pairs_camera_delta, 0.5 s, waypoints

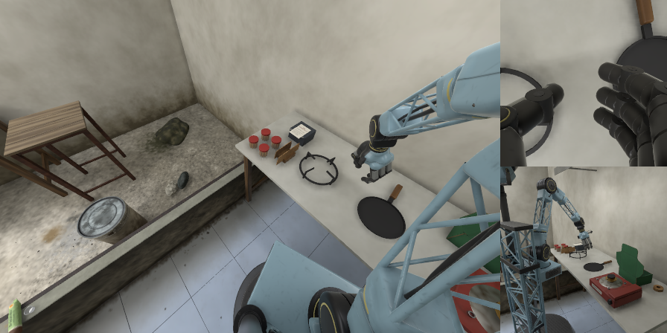R 511 16 738, 31 50 81, 44 68 -59, 37, tips 0 -36 176, 30 25 178, 0 25 178, -30 25 178. Base. Camera 757, 0 -60 -80

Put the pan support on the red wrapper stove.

position x=-68 y=-86 z=+91 rotation rx=-0.1 ry=-0.6 rz=-1.7 grip=-13 thumb thumb_x=+0 thumb_y=+12 thumb_z=-2 index index_x=+0 index_y=-3 index_z=-1 middle middle_x=+0 middle_y=-4 middle_z=-1 ring ring_x=+0 ring_y=-3 ring_z=-1 | base forward=+0 left=+0 turn_left=+0.0
